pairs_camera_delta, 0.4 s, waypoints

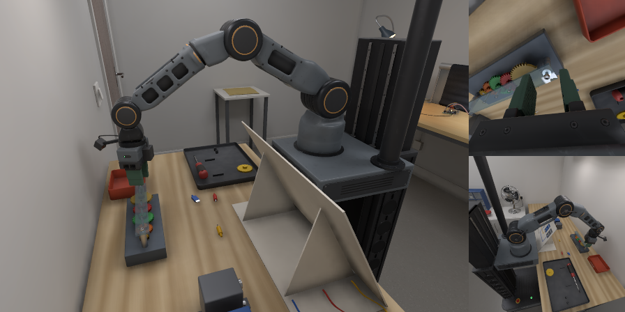R -269 59 782, 1 90 43, 1 -43 90, 36. Base. Camera 498, -1 -90 -43

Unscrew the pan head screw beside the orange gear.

position x=+8 y=+3 z=-27 rotation rx=+0.7 ry=+38.0 rz=+18.1 | base forward=+0 left=+0 turn_left=+0.0
